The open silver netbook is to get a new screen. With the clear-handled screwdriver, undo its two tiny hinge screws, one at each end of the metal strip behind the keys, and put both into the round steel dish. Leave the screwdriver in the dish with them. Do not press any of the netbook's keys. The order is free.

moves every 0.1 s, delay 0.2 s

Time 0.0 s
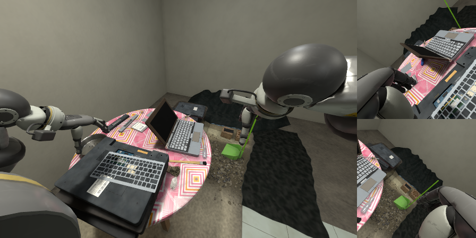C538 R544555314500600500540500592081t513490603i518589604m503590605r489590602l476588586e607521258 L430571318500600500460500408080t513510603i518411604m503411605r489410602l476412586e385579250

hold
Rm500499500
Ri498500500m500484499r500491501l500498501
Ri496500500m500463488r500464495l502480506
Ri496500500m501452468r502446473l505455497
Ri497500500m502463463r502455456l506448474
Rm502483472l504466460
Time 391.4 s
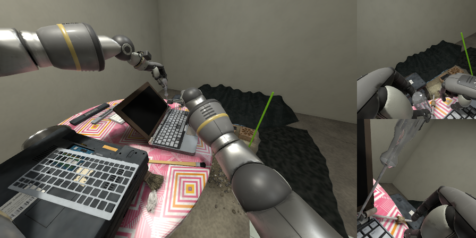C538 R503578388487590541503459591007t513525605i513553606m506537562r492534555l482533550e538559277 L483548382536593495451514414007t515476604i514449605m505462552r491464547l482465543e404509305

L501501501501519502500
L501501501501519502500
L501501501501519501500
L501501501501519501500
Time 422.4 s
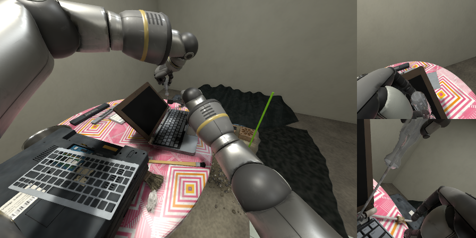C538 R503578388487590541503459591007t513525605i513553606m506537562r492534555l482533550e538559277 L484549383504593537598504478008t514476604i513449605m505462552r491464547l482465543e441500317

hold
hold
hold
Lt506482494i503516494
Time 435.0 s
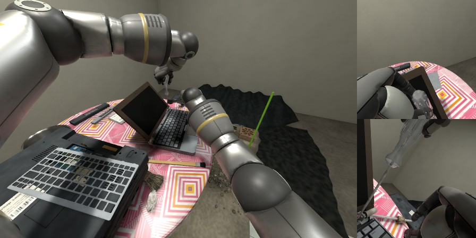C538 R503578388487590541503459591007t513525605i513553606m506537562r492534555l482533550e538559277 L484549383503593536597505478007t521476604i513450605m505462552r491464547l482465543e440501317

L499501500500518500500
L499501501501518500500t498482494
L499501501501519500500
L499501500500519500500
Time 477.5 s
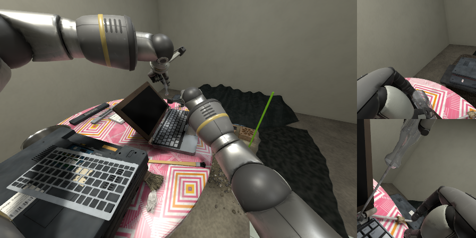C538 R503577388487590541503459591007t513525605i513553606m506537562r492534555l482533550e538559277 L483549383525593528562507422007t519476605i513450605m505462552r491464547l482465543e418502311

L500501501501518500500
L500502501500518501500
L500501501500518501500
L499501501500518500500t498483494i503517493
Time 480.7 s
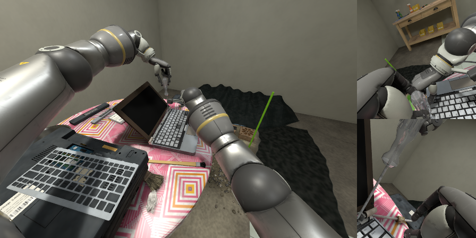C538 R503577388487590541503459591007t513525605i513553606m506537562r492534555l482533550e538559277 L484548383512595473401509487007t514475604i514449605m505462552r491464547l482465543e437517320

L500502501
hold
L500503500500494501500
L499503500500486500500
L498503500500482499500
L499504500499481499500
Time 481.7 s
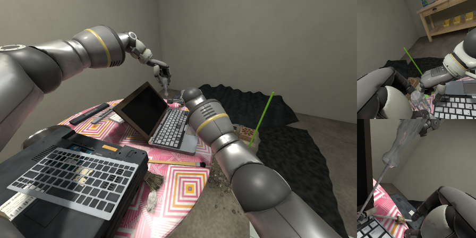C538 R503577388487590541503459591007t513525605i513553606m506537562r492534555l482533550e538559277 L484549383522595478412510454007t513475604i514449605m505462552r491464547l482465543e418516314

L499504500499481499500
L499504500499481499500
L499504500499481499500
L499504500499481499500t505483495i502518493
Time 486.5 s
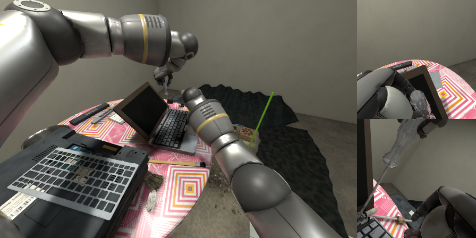C538 R503577388487590541503459591007t513525605i513553606m506537562r492534555l482533550e538559277 L483549382503592538599503483007t514475604i514449605m505462552r491464547l482465543e441502317

L500502501499506500500
L499502501500513500500
L498502501500517500500
L499501500500519501500
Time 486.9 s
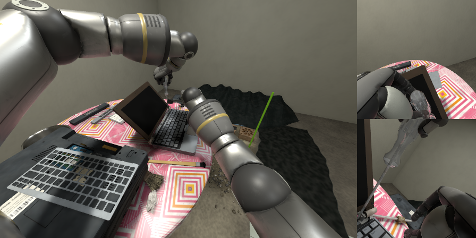C538 R503577388487590541503459591007t513525605i513553606m506537562r492534555l482533550e538559277 L483549383506593537597503477007t514476604i514449605m505462552r491464547l482465543e437501317

L500501500500519501500
L499501501500518501500
L499500501501518500500t500483494i503515494
L500500501501518500500
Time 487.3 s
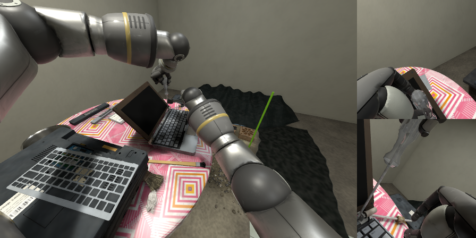C538 R503577388487590541503459591007t513525605i513553606m506537562r492534555l482533550e538559277 L483549382515593534587505450007t520476604i513450605m505462552r491464547l482465543e429500314

L500501501500518501500t498483494
L500501500500519501500
L499501500501519500500t497482495i502516494
L499502501501518500500
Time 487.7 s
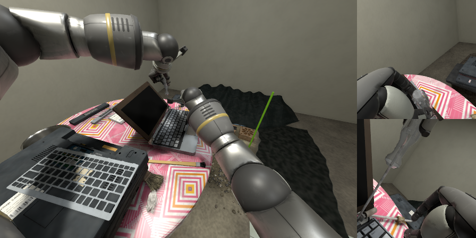C538 R503577388487590541503459591007t513525605i513553606m506537562r492534555l482533550e538559277 L483549383522593530569507428007t520476604i514450605m505462552r491464547l482465543e420501312

L499502502500518501500
L500502501500518501500
L500502501500518500500
L499501501500519500500
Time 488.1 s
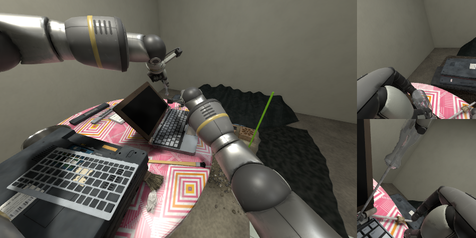C538 R503577388487590541503459591007t513525605i513553606m506537562r492534555l482533550e538559277 L483549383529593524546508412007t518475605i515449605m505462552r491464547l482465543e413503309

L499501501500519501500t498483494i501517493
L499502502500518501500
L500501502500518501500
L500501501500518501500
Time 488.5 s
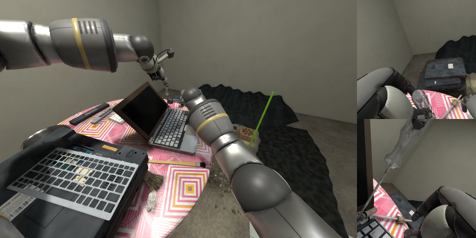C538 R503577388487590541503459591007t513525605i513553606m506537562r492534555l482533550e538559277 L483549383534593515519509402007t517475605i513449605m505462552r491464547l482465543e408505307

L500501501501518500500
L500502501501518500500t498482494
L500501501500518501500
L500501501500519501500
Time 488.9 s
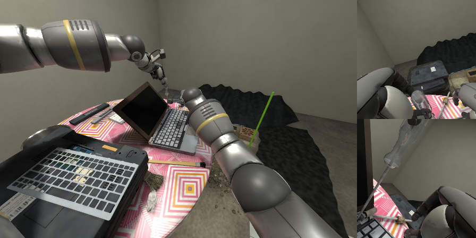C538 R503577388487590541503459591007t513525605i513553606m506537562r492534555l482533550e538559277 L483549383536593507492510401007t517476605i513450605m505462552r491464547l482465543e405507305

L500501501500519501500
L500501501500518501500t498483494
L501502501501518501500
L501502501501519501500
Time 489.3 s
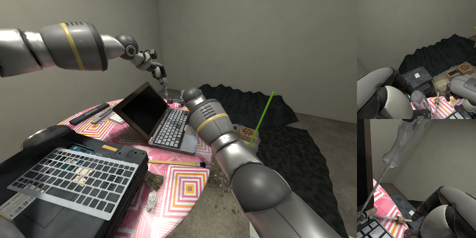C538 R503577388487590541503459591007t513525605i513553606m506537562r492534555l482533550e538559277 L483549383535594497464510407007t516475605i513449605m505462552r491464547l482465543e405510306

L501501501500519501500
L501501501500519501500
L501501501501519501500
L501501501501519501500
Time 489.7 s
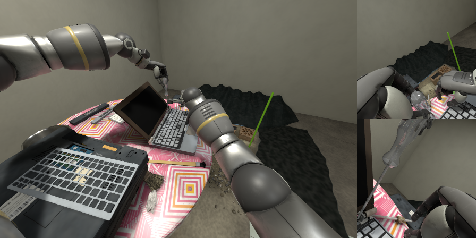C538 R503577388487590541503459591007t513525605i513553606m506537562r492534555l482533550e538559277 L483549383532594488439510421007t514476604i513449605m505462552r491464547l482465543e408513309

L501501501501518501500
L501501500501518501500
L501501500500519501500
L501501501500519501500
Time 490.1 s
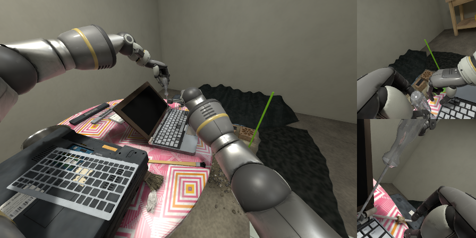C538 R503577388487590541503459591007t513525605i513553606m506537562r492534555l482533550e538559277 L483548383526595481420511441007t514476604i513449605m505462552r491464547l482465543e415516313

L501501501501518501500
L501501500501518501500t498482494
L501501500501518502500
L501501501501518502500
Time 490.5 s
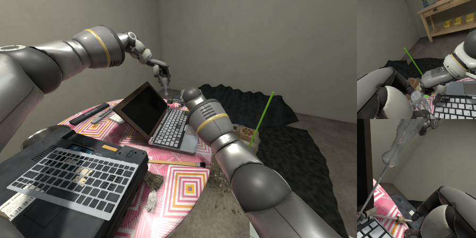C538 R503577388487590541503459591007t513525605i513553606m506537562r492534555l482533550e538559277 L484548383519595475406510467007t514476604i513449605m505462552r491464547l482465543e426517318

L501501500500512501500
hold
L499501500500501500500
hold
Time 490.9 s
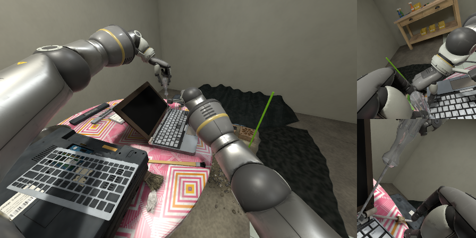C538 R503577388487590541503459591007t513525605i513553606m506537562r492534555l482533550e538559277 L484548383512595473401509487007t512475604i513449605m505462552r491464547l482465543e437517320

Lt501483494
L500501501
hold
L501503501500499500500
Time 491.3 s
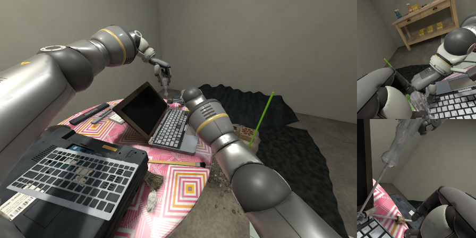C538 R503577388487590541503459591007t513525605i513553606m506537562r492534555l482533550e538559277 L484548383512595473401509488007t512476604i513449605m505462552r491464547l482465543e438517320

L500503501500493500500
L499503500500486500500
L498503500500482499500
L499503500500481499500
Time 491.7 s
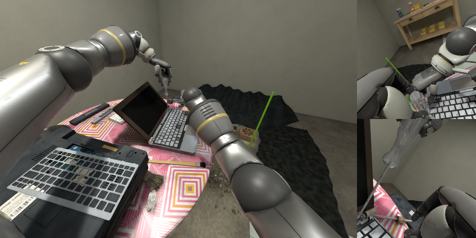C538 R503577388487590541503459591007t513525605i513553606m506537562r492534555l482533550e538559277 L484549383514595473402509481007t512475604i513449605m505462552r491464547l482465543e431517319

L499504500499481499500t502483494
L498504500499481499500
L498503500499481499500
L499503500499481499500
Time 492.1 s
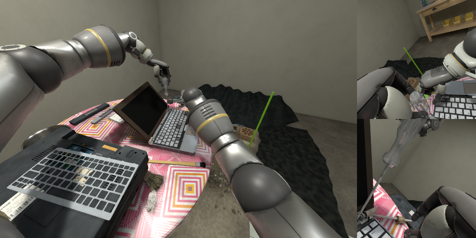C538 R503577388487590541503459591007t513525605i513553606m506537562r492534555l482533550e538559277 L484549383522595478411510454007t511475604i513449605m505462552r491464547l482465543e418516315

L499504500500481499500
L499504500500481499500t505483495
L499504499499481499500
L499504499499481499500
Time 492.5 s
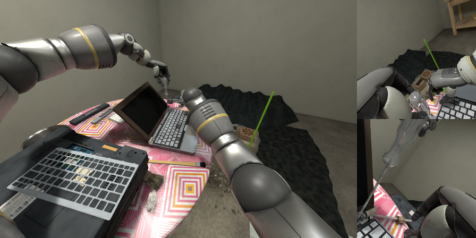C538 R503577388487590541503459591007t513525605i513553606m506537562r492534555l482533550e538559277 L484549384528595485428510432007t510475604i513449605m505462552r491464547l482465543e410514310

L499504499500481499500
L499504499499481499500
L500504500499481499500
L500504500499480499500
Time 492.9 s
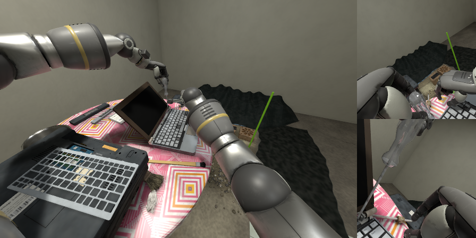C538 R503577388487590541503459591007t513525605i513553606m506537562r492534555l482533550e538560277 L483549383533594493450511414007t510476604i513449605m505462552r491464547l482465543e406510307

L499504499499480499500t507482495
L499505499500481499500
L500505499500481499500
L500504499499481499500
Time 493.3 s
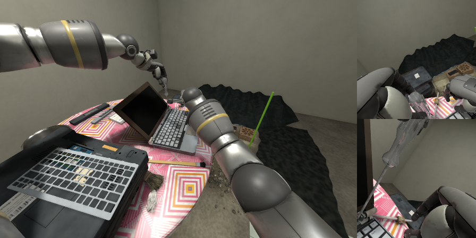C538 R503577388487590541503459591007t513525605i513553606m506537562r492534555l482533550e538559277 L483549383535593502477510403007t510476604i513449605m505462552r491464547l482465543e405505305

L500504500499481499500
L500504500499481499500
L500505499499480499500
L500505499499480499500t509482494i503516494
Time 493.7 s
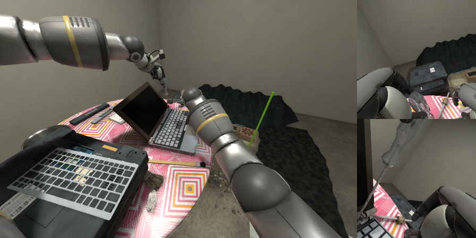C538 R503577388487590541503459591007t513525605i513553606m506537562r492534555l482533550e538559277 L483549383535593511504510401007t510476604i513449605m505462552r491464547l482465543e408501305

L500504499499480499500
L501504499499481500500t503482494
L501504499499481500500t499482494
L501504499499481499500
